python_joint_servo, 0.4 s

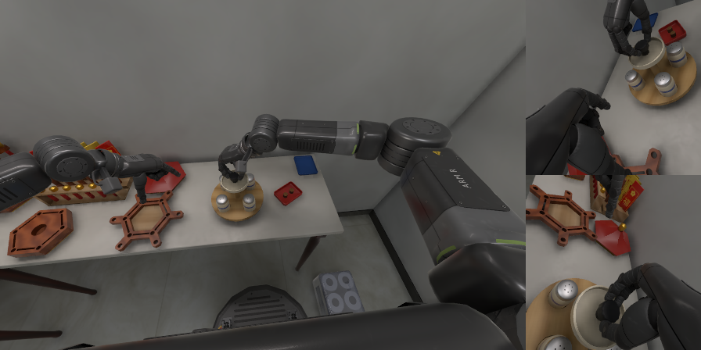R joints 82 22 -93 93 74 -47 13, 475 49 168, 0 0 -100, 47 88 0, 24, tips 14 27 124, 24 66 125, 7 66 125, -10 40 59, -21 40 54. L joints 81 73 -88 117 83 -47 2, 425 259 203, 0 0 -100, -74 67 0, 72, tips 15 12 123, 16 -106 124, 7 -44 74, -10 -40 66, -22 -39 60. Torso joints 347. Base. Head -6 50. Camera 73 -6 654, 63 -7 -78, -10 -99 0
right.servo_j([1.427, 0.387, -1.629, 1.615, 1.285, -0.829, 0.221])
right.gripper.move(0.024)
right.move_thumb(0.014, 0.027, 0.124)
right.move_index(0.024, 0.066, 0.125)
right.move_middle(0.007, 0.066, 0.125)
right.move_ring(-0.010, 0.040, 0.059)
right.move_little(-0.021, 0.040, 0.054)
left.servo_j([1.413, 1.281, -1.542, 2.037, 1.444, -0.827, 0.034])
left.gripper.move(0.072)
left.move_thumb(0.015, 0.012, 0.123)
left.move_index(0.016, -0.106, 0.124)
left.move_middle(0.007, -0.044, 0.074)
left.move_ring(-0.010, -0.040, 0.066)
left.move_little(-0.022, -0.039, 0.060)
torso.move(0.347)
base.move(0.000, 0.000, 0.000)
head.move(-0.100, 0.876)

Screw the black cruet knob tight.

right.servo_j([1.391, 0.300, -1.612, 1.741, 0.779, -1.232, 1.201])
right.gripper.move(0.010)
right.move_thumb(0.019, 0.040, 0.121)
right.move_index(0.023, 0.060, 0.123)
right.move_middle(0.006, 0.061, 0.123)
right.move_ring(-0.011, 0.041, 0.057)
right.move_little(-0.021, 0.041, 0.052)
left.move_thumb(0.016, 0.012, 0.124)
left.move_middle(0.007, -0.044, 0.075)
left.move_little(-0.021, -0.039, 0.060)
head.move(-0.099, 0.874)
